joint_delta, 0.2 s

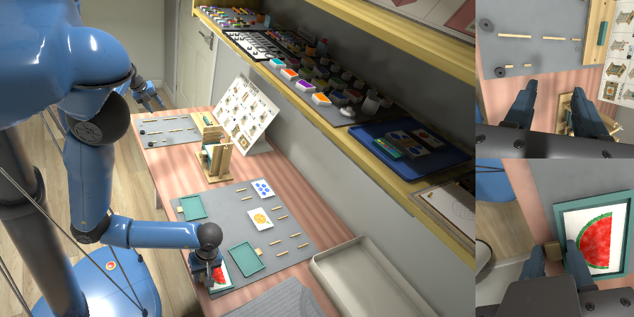R joints 33 -16 113 0 -97 -111, 292 -352 25, 0 0 -100, 98 -20 0, 32. L joints 36 -6 132 19 -99 -132, 421 379 210, 53 0 -85, 82 -23 52, 46. Torso joints 741. Base. Camera -6 -742 954, 50 58 -64, 83 -53 17

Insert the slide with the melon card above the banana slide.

R501499498500502499489 L499500500499500501500 B500500500
